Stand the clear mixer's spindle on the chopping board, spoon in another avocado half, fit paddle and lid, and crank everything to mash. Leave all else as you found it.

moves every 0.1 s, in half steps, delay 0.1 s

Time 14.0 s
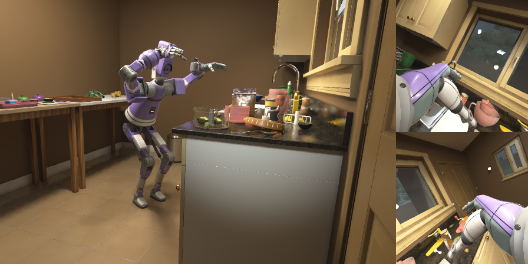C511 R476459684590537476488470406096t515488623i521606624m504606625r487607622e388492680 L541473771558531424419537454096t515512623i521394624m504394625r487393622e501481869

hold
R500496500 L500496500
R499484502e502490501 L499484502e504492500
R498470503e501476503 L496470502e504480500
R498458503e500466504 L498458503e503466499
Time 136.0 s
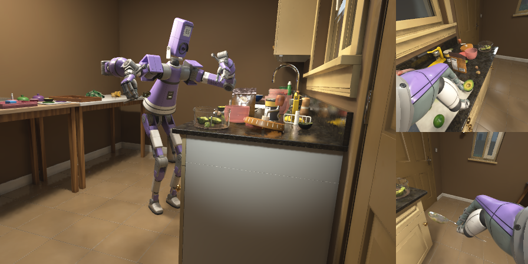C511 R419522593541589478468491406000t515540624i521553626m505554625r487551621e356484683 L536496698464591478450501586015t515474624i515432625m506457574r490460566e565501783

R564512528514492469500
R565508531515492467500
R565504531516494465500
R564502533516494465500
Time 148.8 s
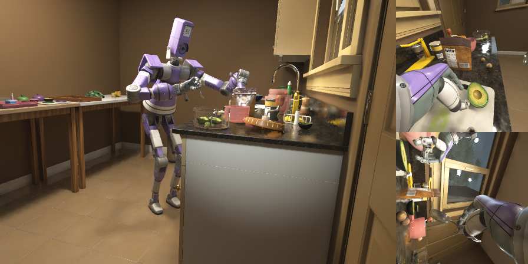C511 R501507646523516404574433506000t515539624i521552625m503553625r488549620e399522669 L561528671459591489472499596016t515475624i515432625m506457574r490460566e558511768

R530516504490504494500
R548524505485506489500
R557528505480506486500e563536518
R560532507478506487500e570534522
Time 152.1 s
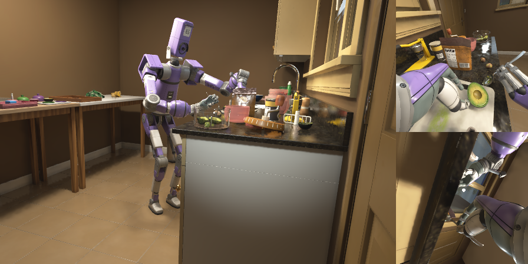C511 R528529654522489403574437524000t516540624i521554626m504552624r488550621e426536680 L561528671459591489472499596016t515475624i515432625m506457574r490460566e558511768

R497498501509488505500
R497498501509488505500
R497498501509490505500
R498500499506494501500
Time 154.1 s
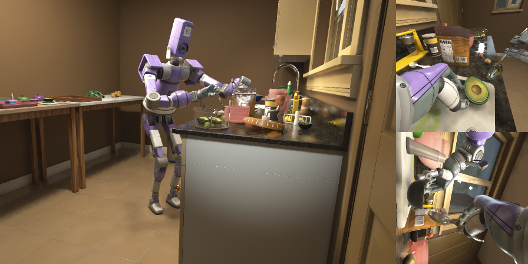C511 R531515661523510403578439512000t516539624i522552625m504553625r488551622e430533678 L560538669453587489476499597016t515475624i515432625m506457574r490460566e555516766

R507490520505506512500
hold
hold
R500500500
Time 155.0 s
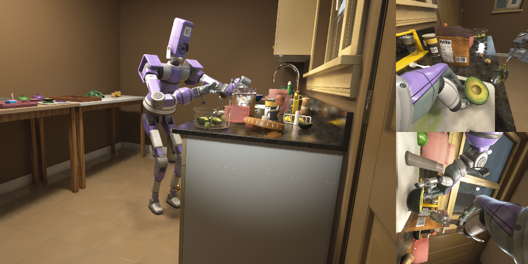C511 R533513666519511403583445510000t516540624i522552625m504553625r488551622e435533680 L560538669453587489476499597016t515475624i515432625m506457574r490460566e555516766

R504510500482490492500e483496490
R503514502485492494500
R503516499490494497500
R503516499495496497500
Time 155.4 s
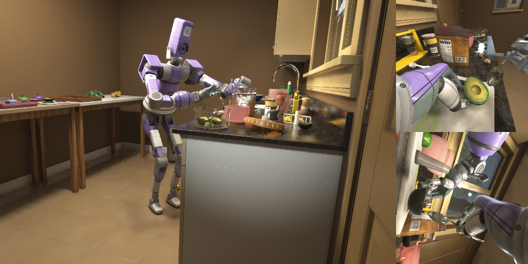C511 R534515666526498403579443522000t516540624i522552625m504553625r488551622e432533678 L560538669453587490476499597016t515475624i515432625m506457574r490460566e555516766

R502510501498498499500i499493498m500498499r500497499
R500504500
hold
hold
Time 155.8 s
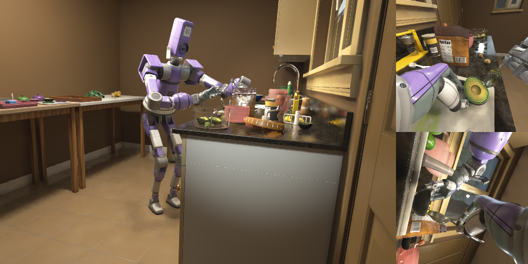C511 R534517666527495404578443525000t516539624i522553626m504553625r487550621e431533679 L560538669453587489476499597016t515475624i515432625m506457574r490460566e555516766

R500500500
hold
R498500499
R494502499
R497506498
R498508499
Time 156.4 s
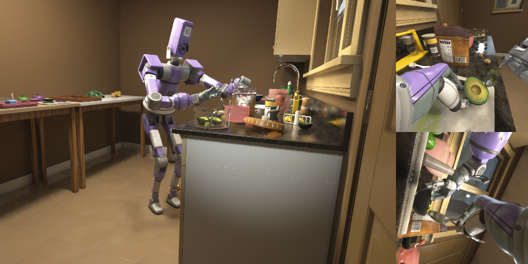C511 R534517666527496404579443525000t516539624i522553626m504553625r487550621e431533679 L560538669453587489476499597016t515475624i515432625m506457574r490460566e555516766

R498508499
R496508500501500498500 L498500499
R496508500 L496500500
R498508499499500497500i499493496m500499499r501497499 L494500499
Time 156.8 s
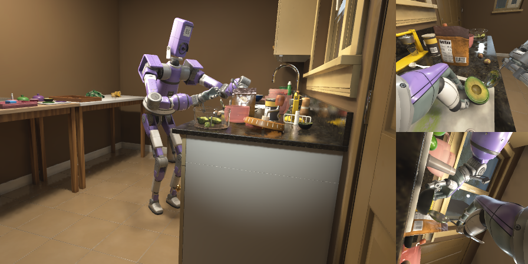C511 R533518666527496404578443525000t516539624i522553626m504552625r487550621e430534679 L560538669453587489476499597016t515475624i515432625m506457574r490460566e555516766

R498508499 L496498500
R498508499499500497500 L497496498
R496508500 L498492499
R497508501502500497500 L498490499
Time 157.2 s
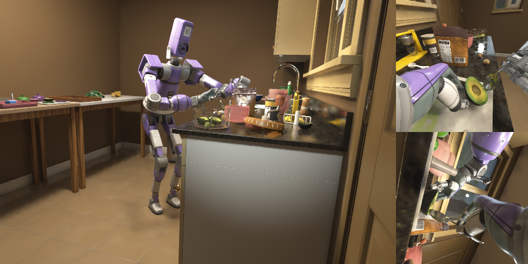C511 R533520665527495404577442525000t516539624i521553625m504552624r488549621e429535679 L559538669453587489476499597016t515475624i515432625m506457574r490460566e555516766

R497508501502500497500 L497490501
R498508499501500494500 L497490501
hold
R498502499
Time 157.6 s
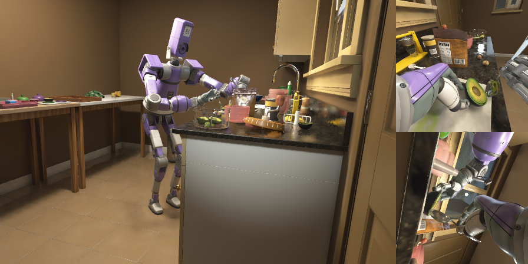C511 R532522665527495404576439525000t515539624i521552625m504553624r488548621e429536680 L558536669453588490476499597016t515475624i515432625m506457574r490460566e555515766

hold
hold
R493494500498506496500
R487490502495510493500
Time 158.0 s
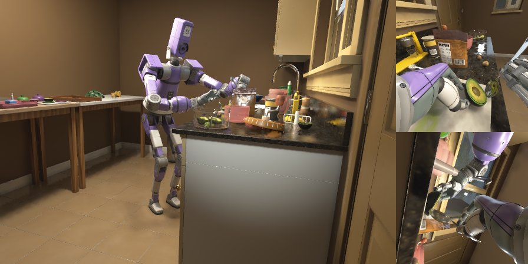C511 R532522665527495404575439525000t515539624i521552625m504553624r488548621e429536680 L558535669453588489476499597016t515475624i515432625m506457574r490460566e555515766

R492488502492512490500
R500490500488514488500
R506500501486516487500 L498500499
R509508505488514488500
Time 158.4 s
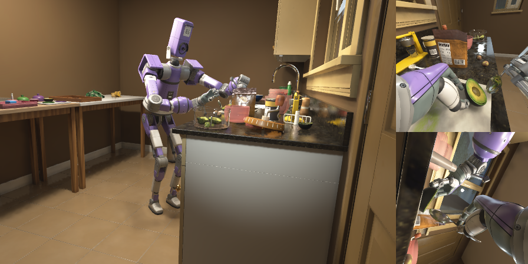C511 R530520665520489403573436522000t515539624i521552625m504553624r488548621e431538683 L558535669453587489476499597016t515475624i515432625m506457574r490460566e555515766

R506512506493508492500
R505512503497504494500 L500498500
R502510501500500496500i499494498e508498502 L498496499
R500508500500500496500 L498494499
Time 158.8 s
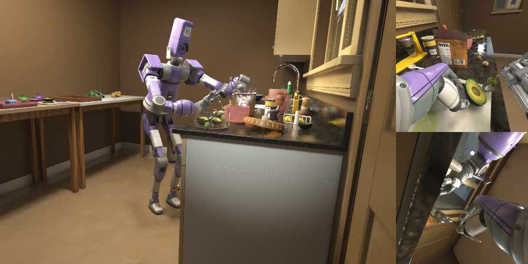C511 R531522666511481402570431521000t515539624i521552625m504553624r488548621e436539687 L558535669453588490476499597016t515475624i515432625m506457574r490460566e555515766

R497508498501500494500 L498494499
R496510500501500494500 L497494501
R497508501501500494500 L496492500
R497508501501500494500 L496492500
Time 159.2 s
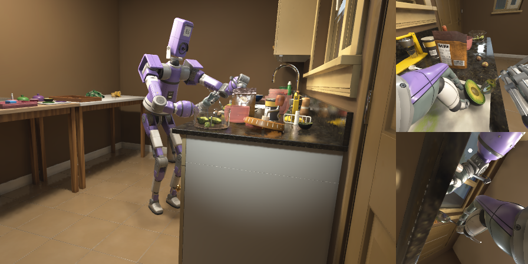C511 R530523666510481402567429521000t515539624i521553625m504553624r488548621e437539687 L557534669453587489476499597016t515475624i515432625m506457574r490460566e555515765

R498506499501500494500 L497494498
R498506499500500493500 L497494498
R497506501501500491500 L496494500
R497508501501500491500t501510497 L496494500
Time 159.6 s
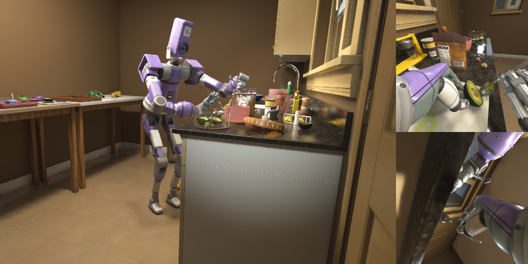C511 R530525666509481402563425520000t515539624i521553625m504553624r488548621e437540688 L557533668453587489476499597016t515475624i515432625m506457574r490460566e556514765

R497508501501500491500 L496494500
R497506501501500494500 L497494498
R498504499502500497500
hold
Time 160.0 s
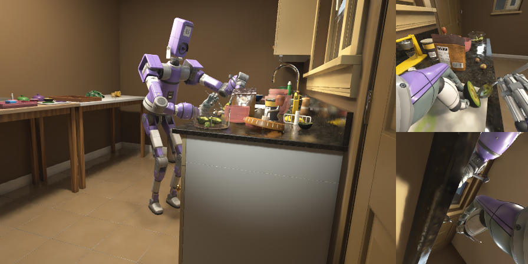C511 R529526666508481402559422520000t515540624i521553625m504553624r488548621e438541690 L556532668453587489476499597016t515475624i515432625m506457574r490460566e556514765

hold
hold
hold
hold
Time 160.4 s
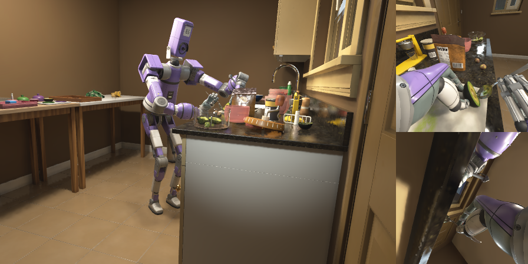C511 R529526666508482402558421519000t515540624i521553625m504553624r488548621e438541690 L556531668453587489476499597016t515475624i515432625m506457574r490460566e556514765

hold
hold
hold
hold
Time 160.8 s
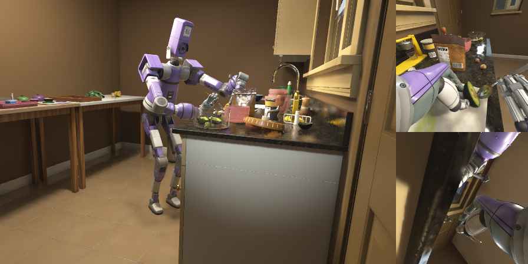C511 R529526666508482402558421519000t515540624i521553625m504553624r488548621e438541690 L556531668453587489476499597016t515475624i515432625m506457574r490460566e556514765

hold
hold
hold
hold
hold
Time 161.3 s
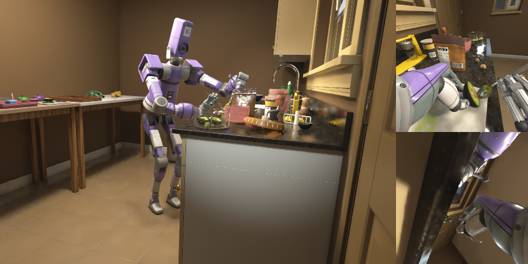C511 R529526666508482402558421519000t515540624i521553625m504553624r488548621e438541690 L556531668453587489476499597016t515475624i515432625m506457574r490460566e556514765

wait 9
Rt501511496
hold
hold
hold
hold
hold
